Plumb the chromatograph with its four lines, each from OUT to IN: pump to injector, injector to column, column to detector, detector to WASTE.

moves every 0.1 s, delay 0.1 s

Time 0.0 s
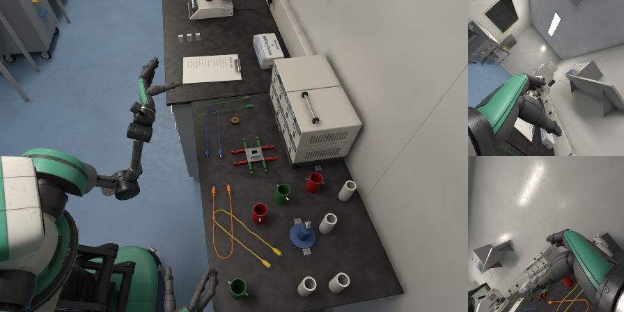C555 R472685295510485598592463485096t515488623i521606624m504606625r487607622l472604602e385717197 L446655446571488569569526433096t515512623i521394624m504394625r487393622l472396602e395746393

hold
R499497500 L499497500e503498492
R498490500e499490500 L498490500500500499500e508493478
R498481500500500499500e498480500 L497482500e510484468
R498475500e498474501 L497476500e509476466
R498471500e498472501 L497471500e510470468
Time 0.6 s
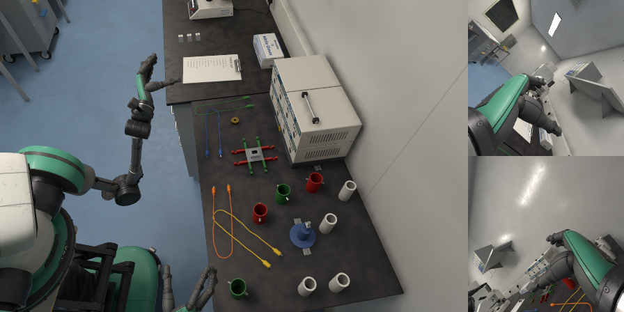C555 R472680295509485598591462485096t515488623i521606624m504606625r487607622l472604602e384714197 L445650446571487569569526433096t515512623i521394624m504394625r487393622l472396602e398743386

R499473500e498472501 L498473500e507470473
R500478500e498473501 L500477500e501473479
R501481500e498474501 L501480500e497474483
R501479500e498474501 L501479500e498473484
R500479500e498474501 L500479500e498473484
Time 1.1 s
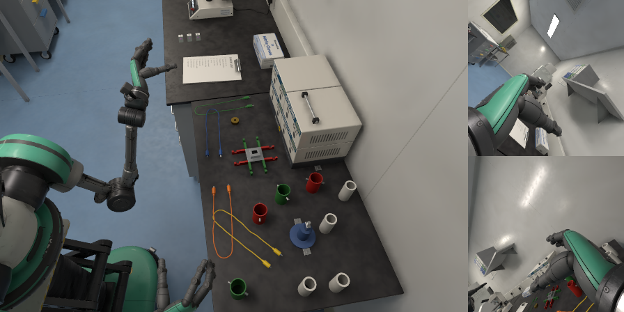C555 R471667295509485598591462485096t515488623i521606624m504606625r487607622l472604602e383699197 L445637446571487569569526433096t515512623i521394624m504394625r487393622l472396602e400728373

R500480500e498475501 L500480500e498473485
R500500500500500500500 L500501501e500501501
hold
hold
hold
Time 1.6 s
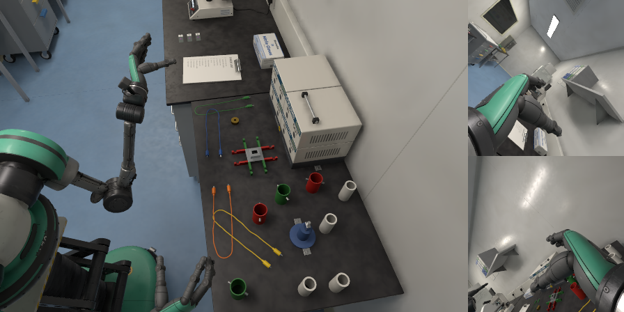C555 R471663296509484598591462485096t515488623i521606624m504606625r487607622l472604602e383694198 L445634446571487569569526433096t515512623i521394624m504394625r487393622l472396602e400723370

hold
L500499500
B502503499
B508511498
B515521496
B522530494
B528538492
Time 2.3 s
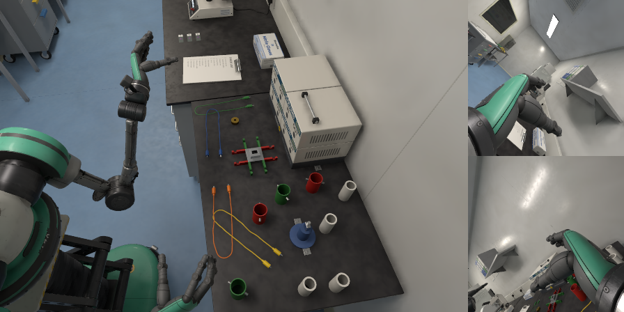C555 R473663297510483598591462485096t515488623i521606624m504606625r487607622l472604602e386694201 L448633448572487568569526433096t515512623i521394624m504394625r487393622l472396602e404723373

B533545491
B537550489
B540553489
R501500501 B541555489
B540555489
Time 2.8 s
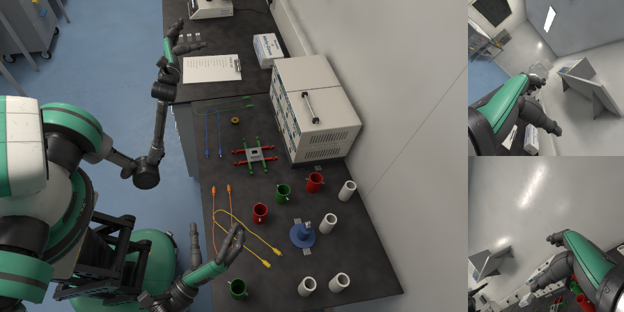C555 R491663317513484598591462482096t515488623i521606624m504606625r487607622l472604602e399694223 L471634469574487566567526430096t515512623i521394624m504394625r487393622l472396602e423723395

B539552489
B536547490
B531542491
B525535493
B519526495
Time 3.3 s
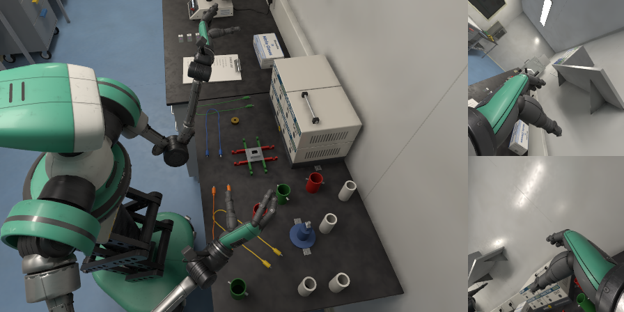C555 R512663338517484597590462478096t515488623i521606624m504606625r487607622l472604602e416694247 L497634490577488563564526428096t515512623i521394624m504394625r487393622l472396602e446723417

B513517497
hold
hold
hold
hold
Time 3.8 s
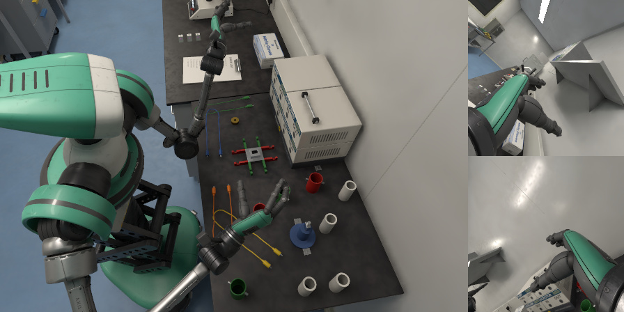C555 R517663344518484597590462477096t515488623i521606624m504606625r487607622l472604602e421694254 L504634496577487562563526427096t515512623i521394624m504394625r487393622l472396602e453723424

hold
hold
Lm500501500
Li498500500m500515500r500508501l500501501
Li496500500m500547485r500538496l502520507
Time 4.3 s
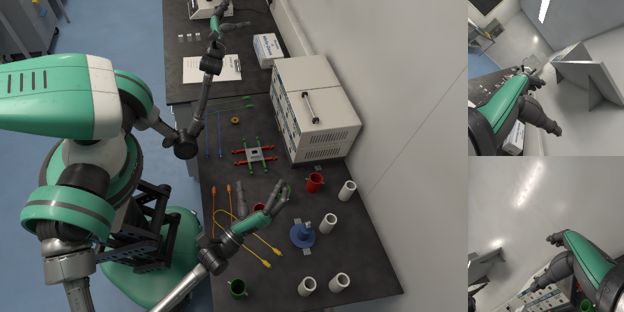C555 R517663344518484597590462477096t515488623i521606624m504606625r487607622l472604602e421694254 L504634496577488562563526427096t515512623i521394624m504395625r487393622l472396602e453723424

Li495500500m501555465r502563471l505552498
Lm502541453r502553450l507562471
Li498500500m502517465r502525452l505540452
Lr501504474l502513463
Ll500500483
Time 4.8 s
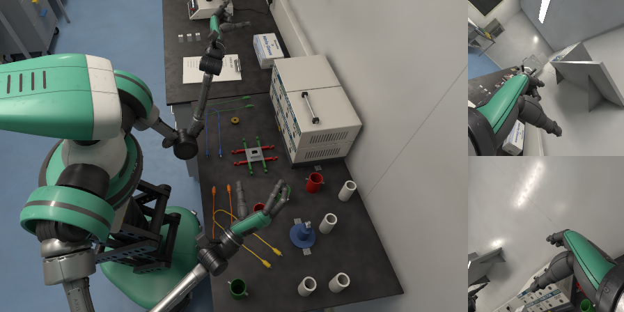C555 R517663344518484597590462477096t515488623i521606624m504606625r487607622l472604602e421694254 L504634496577487562563526427072t515512623i516396624m506455580r490460576l479462578e453723424

Lm500500498r500500498
L500503500499500501500t500495501i500505501m500500499r500500498l500499497e497502504
L500509500498501502500t500489501i500511501e492505510
L501518501496502504500t500488501i500512501e485509516
L502529501493503507500t500489499i500513495e479512520
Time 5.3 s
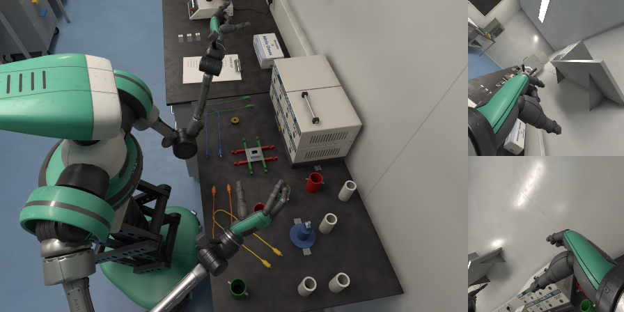C555 R517663344518484597590462477096t515488623i521606624m504606625r487607622l472604602e421694254 L504637496578490562562526426060t515504624i515403625m506456574r490460566l478461560e450725428

L503540501490504509500t500490494i500513487e473514524
L504548501489505511500t500488486i501513483e467514527
L505552501488505513500t501489484i501510488e464511530
L504554502487505513500t501491488i501510495e465507528
L504554502487505513500t501489494i501510499e468505523
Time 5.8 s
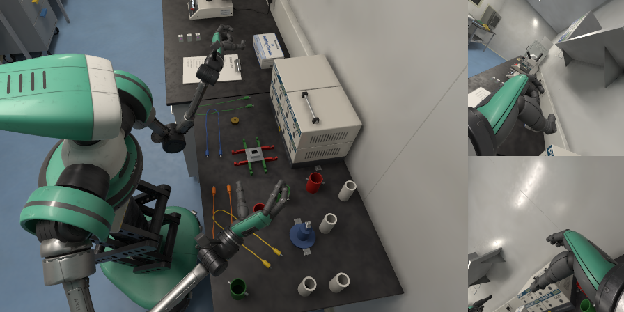C555 R517663344518484597590462477096t515488623i521606624m504606625r487607622l472604602e421694254 L506661496582515556552522417031t516486610i516424608m506456574r490460566l478461559e433731442

L504554502487506513500t500490498i500505500e472504515
L505553501487506514500t500496500i500504500e478504504
L505553501488505514500e482504498
L505553502489505514500t500501500e482502503
L505554502489505515500t500497500e482500508
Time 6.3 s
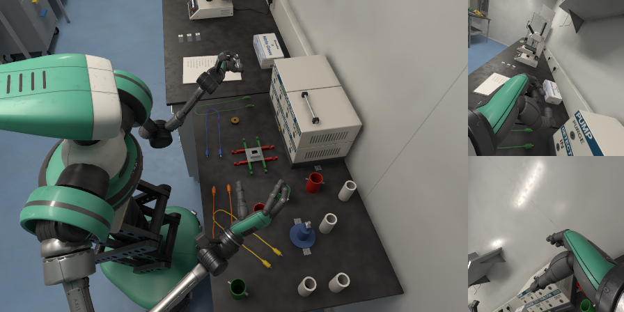C555 R517663344518484597590462477096t515488623i521606624m504606625r487607622l472604602e421694254 L508690497579545541540514409018t517477607i517433608m506456574r490460566l478461559e421733445

L505554503490505515500e486499506
L505554503490505515500t500499499i500502499l501500500e490500501
L505554502491505516500t501495498i501507497m500500498r500500498l501500498e494501499
L506553501491505516500t501499500i500499500m500500501r501500500l501500500e498500499
L506551502491505514500i500498501m500500501r500500501
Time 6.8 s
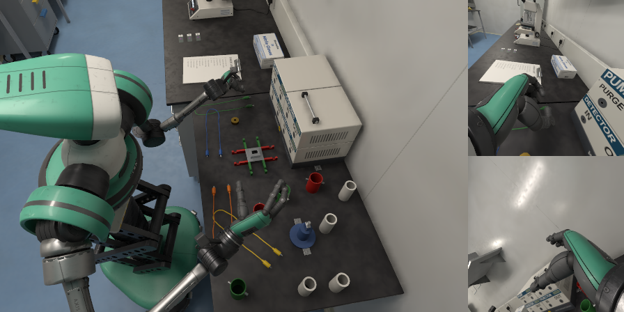C555 R517663344518484597590462477096t515488623i521606624m504606625r487607622l472604602e421694254 L510717498568569527530507405013t517474606i518435607m506457574r490460566l479461559e416733447

L505545502492505512500m500500501r500500501l500500501
L504535501494504510500
L503523501496502507500
L501513501497501504500e502499504
L500505500
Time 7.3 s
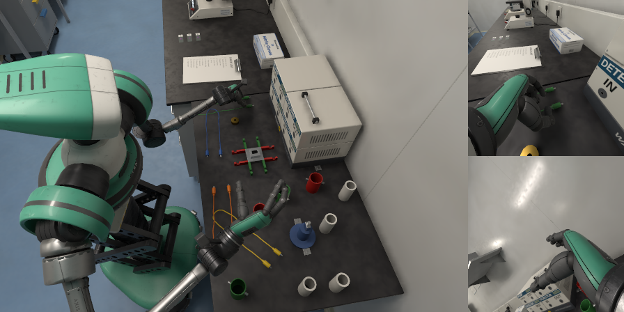C555 R517663344518484597590462477096t515488623i521606624m504606625r487607622l472604602e421694254 L512738498553584513522501403014t518473607i518433608m506457574r490460566l479461559e416733446

hold
L500499500
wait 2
L503502502
L506505504
L511510505
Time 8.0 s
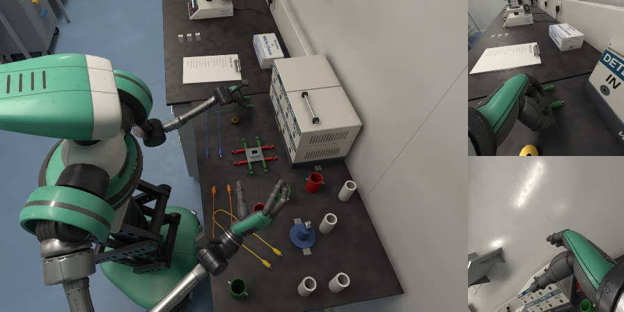C555 R517663344518484597590462477096t515488623i521606624m504606625r487607622l472604602e421694254 L512740498552584511522500402014t517473607i518433608m506457574r490460566l479461559e417733447

L513514506500499501500
L511515505
L506514503
L502511501
L501507500
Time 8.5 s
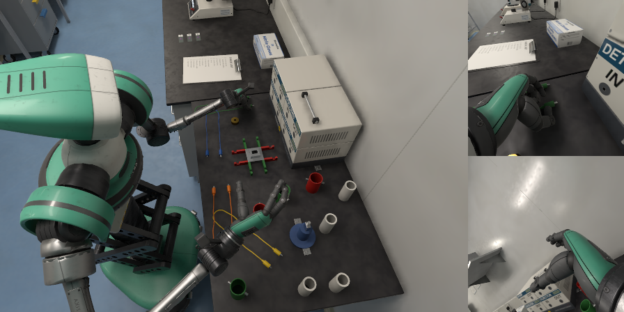C555 R517663344518484597590462477096t515488623i521606624m504606625r487607622l472604602e421694254 L517747500551585512523500403014t518473607i518433608m506457574r490460566l479461559e420733447

L500503500
hold
hold
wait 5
L499500500
L499501500
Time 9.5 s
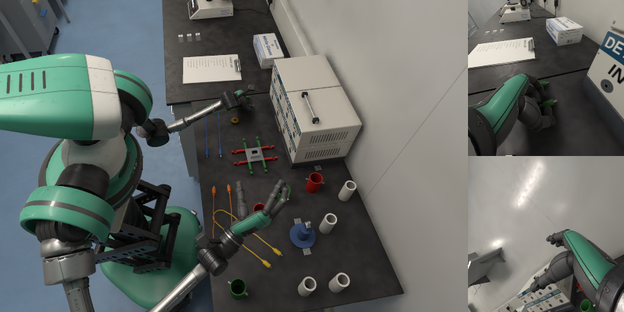C555 R517663344518484597590462477096t515488623i521606624m504606625r487607622l472604602e421694254 L518749500551585512523500403014t518473607i518433608m506457574r490460566l479461559e420733447

L500501500
L500501500t500495500i500505500
hold
Li500505500
Lt500498500i501505500
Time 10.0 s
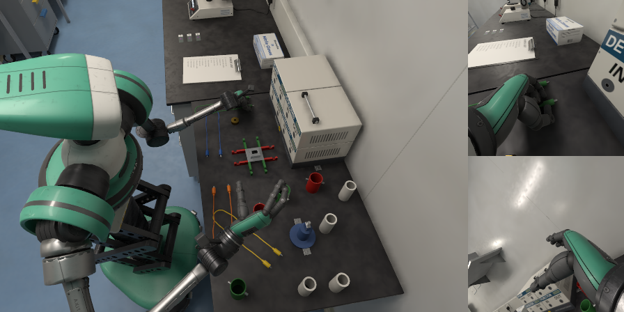C555 R517663344518484597590462477096t515488623i521606624m504606625r487607622l472604602e421694254 L517749500552585512523500403008t518469607i518438608m506457574r490460566l479461559e420733447

Lt500498500i501505500
Lt500498500i501505500
Lt500497500i500505500
Lt500501499i500501499
L500501500t501490494i502510493m500500498r500500498l500500499
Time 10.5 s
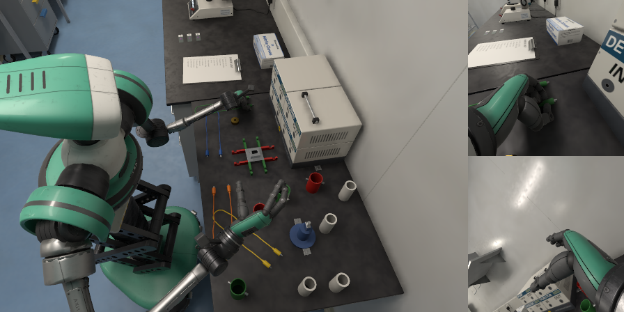C555 R517663344518484597590462477096t515488623i521606624m504606625r487607622l472604602e421694254 L517749500552585512523500403003t517467607i518443609m506457574r490460566l479461559e420733447

Lt503479486i505519485m500500497r500500497l500500497
Lt504471480i506525480m500500497r500500497
L500501500m500500497r500500497l501499497
Lt504469476m500500497r500500497
L500502500t504474479i503514495m500500497r500500497l501499498
